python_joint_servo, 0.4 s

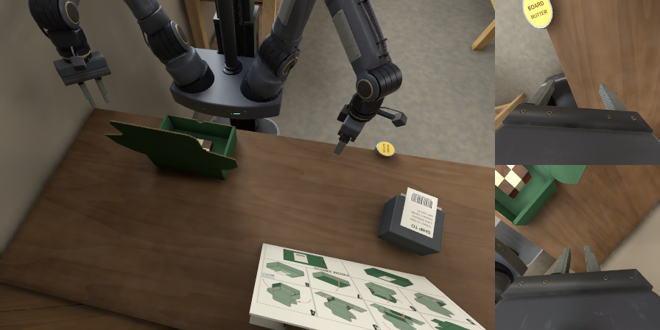R joints -23 -6 -17 108 -25 66 -37, 392 -274 1027, 26 -1 -97, 72 -67 20, 26. L joints -36 13 -79 104 -2 60 28, 330 443 927, 0 0 -100, 92 -38 0, 88. Torso joints 432. Base. Camera 776 260 1548, -44 -12 -89, -20 98 -4
right.servo_j([-0.397, -0.096, -0.290, 1.882, -0.440, 1.145, -0.640])
right.gripper.move(0.026)
left.servo_j([-0.630, 0.231, -1.371, 1.819, -0.042, 1.047, 0.486])
left.gripper.move(0.088)
torso.move(0.432)
base.move(0.000, 0.000, 0.000)

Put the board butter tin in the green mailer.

right.servo_j([-0.397, -0.096, -0.290, 1.881, -0.440, 1.146, -0.640])
left.servo_j([-0.087, 0.385, -1.219, 1.588, 0.209, 1.103, 0.348])
